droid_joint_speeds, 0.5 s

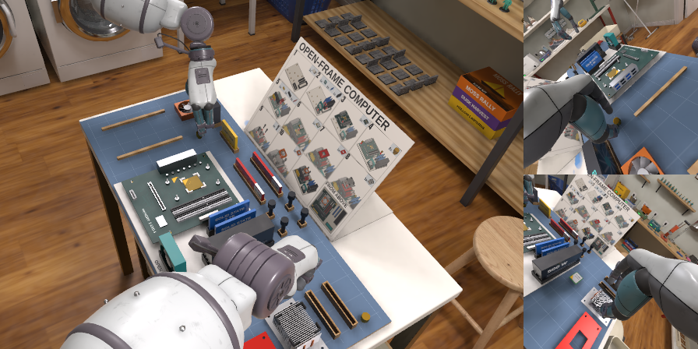R joints 136 68 -127 99 -90 36 -172, 750 -416 181, 0 -1 -100, 92 40 0, 48, tips 22 24 154, 30 92 155, 6 92 155. L joints 104 36 -98 68 125 -63 -80, 803 155 57, 1 0 -100, 15 99 0, 15, tips 21 -33 153, 23 -83 155, 9 -54 93. Torso joints 471. Camera 501 -738 926, 33 58 -75, 91 -41 8

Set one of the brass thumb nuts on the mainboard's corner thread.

[0.00, 0.00, 0.00, 0.00, 0.00, 0.00, 0.00, 0.60, 0.000, 0.000, 0.000, 0.000, 0.000, 0.000, 0.000, 0.000, 0.000, -0.04, -0.02, -0.03, -0.04, 0.02, 0.04, -0.05, 0.87, 0.000, 0.000, 0.000, 0.000, 0.000, 0.000, 0.000, 0.000, 0.000, -0.001]
